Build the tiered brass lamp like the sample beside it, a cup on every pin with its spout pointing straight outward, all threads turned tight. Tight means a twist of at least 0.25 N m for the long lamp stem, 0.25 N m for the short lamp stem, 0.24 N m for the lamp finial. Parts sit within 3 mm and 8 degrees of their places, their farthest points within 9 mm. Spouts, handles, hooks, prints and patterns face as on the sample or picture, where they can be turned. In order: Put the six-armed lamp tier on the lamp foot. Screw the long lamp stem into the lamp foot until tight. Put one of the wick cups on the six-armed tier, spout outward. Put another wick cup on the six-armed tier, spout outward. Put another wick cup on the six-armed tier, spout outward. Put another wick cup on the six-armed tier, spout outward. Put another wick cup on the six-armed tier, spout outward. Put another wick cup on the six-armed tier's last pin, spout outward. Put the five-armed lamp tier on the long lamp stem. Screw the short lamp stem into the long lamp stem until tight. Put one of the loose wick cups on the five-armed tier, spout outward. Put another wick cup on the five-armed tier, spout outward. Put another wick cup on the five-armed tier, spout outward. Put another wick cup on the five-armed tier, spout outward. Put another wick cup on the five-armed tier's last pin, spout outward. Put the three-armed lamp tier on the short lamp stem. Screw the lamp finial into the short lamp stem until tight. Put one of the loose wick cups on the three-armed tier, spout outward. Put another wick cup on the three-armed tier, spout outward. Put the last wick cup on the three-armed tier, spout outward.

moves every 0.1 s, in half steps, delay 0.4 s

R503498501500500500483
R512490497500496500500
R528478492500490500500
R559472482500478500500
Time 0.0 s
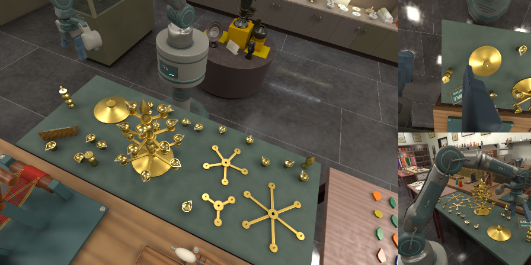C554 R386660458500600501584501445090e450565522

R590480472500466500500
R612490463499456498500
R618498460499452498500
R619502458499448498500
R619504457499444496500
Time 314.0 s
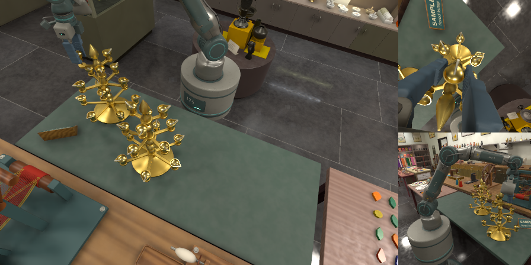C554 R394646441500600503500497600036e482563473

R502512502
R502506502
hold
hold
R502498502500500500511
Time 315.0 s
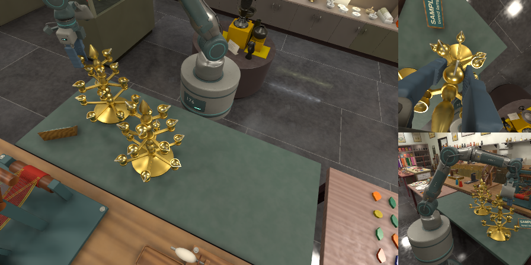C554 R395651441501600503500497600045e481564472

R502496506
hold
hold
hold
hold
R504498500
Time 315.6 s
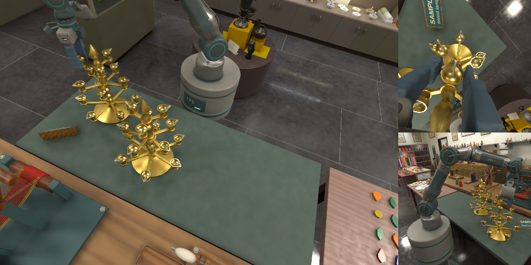C554 R394651442501600503500497600047e481564473

R506498498
hold
R506496500
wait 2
R504472500
R502446500500500500513
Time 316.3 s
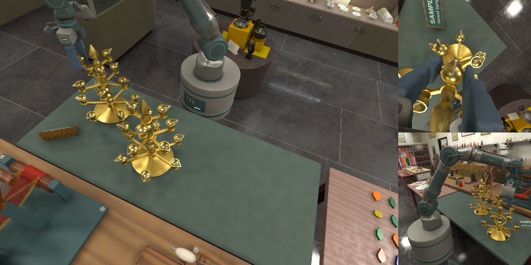C554 R395651442501600503500497600047e481564472

R496414502
R490398506498498502500
R476390512496498502500
R464396516
R464428514498500500500
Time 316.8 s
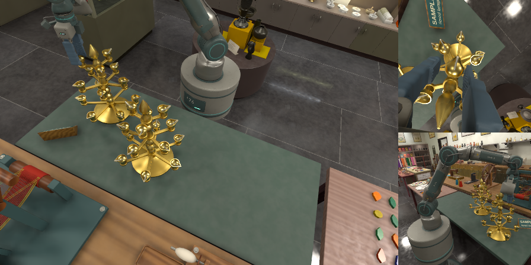C554 R395644442501600503500497600058e482563473

R472462510498502500500
R488484506
hold
hold
hold
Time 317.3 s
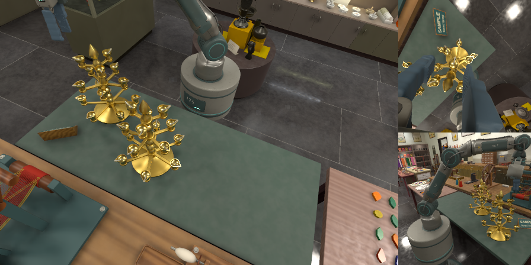C554 R387621444500600501500499600060e478566474

hold
hold
hold
hold
hold
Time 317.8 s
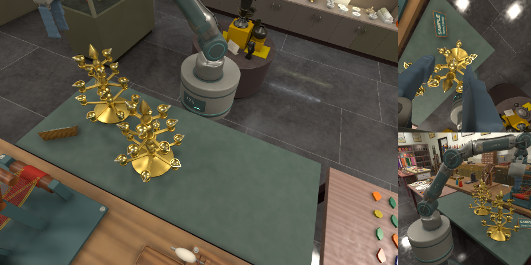C554 R386620445500600500501500600060e476567474

hold
hold
hold
hold
hold
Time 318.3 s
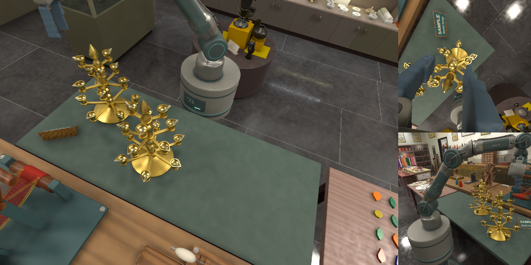C554 R385620445500600500501500600060e476567474

done
